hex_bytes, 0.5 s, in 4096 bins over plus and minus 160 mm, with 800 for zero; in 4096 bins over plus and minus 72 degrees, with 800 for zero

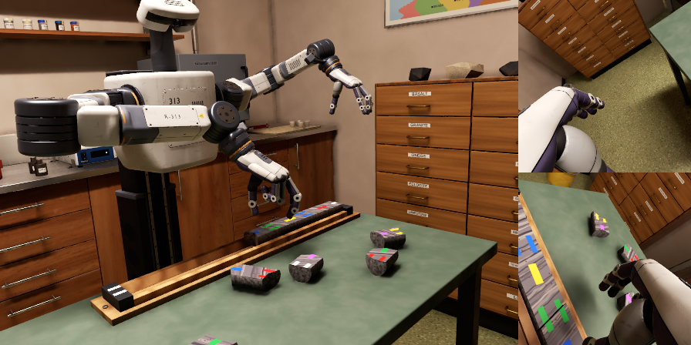R 13 269 860, -2 100 0, 97 2 -23, 62, tips 15 8 124, 24 85 125, 6 85 125, -10 40 66, -22 39 59. L 282 99 1343, 0 100 0, -78 0 63, 96, tips 15 12 123, 21 -106 124, 4 -106 125, -13 -107 122, -28 -104 102. Base. Camera 366, -1 21 98, 100 6 0

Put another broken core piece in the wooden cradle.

48B7BA8017FE7FC4625B5800800800800800800800800800800800800800800800800800800800800800000800800800800800800800800800800800800800800800800800800
